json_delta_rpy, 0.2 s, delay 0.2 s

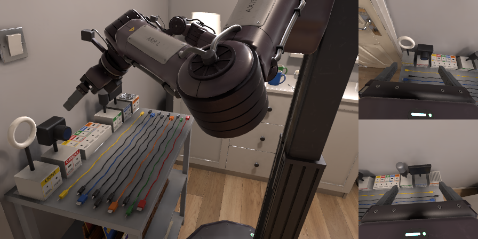R 514 -237 305, 71 0 -71, -1 -100 0, 110. L 514 212 305, 70 0 -71, 0 -100 0, 110. Base. Camera 125 759 567, 19 -87 -45, -97 -24 5

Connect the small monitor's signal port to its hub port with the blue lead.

{"right": {"position": {"x": 0.4, "y": 0.9, "z": -17.5}}, "left": {"position": {"x": 0.1, "y": 0.6, "z": -17.5}}}
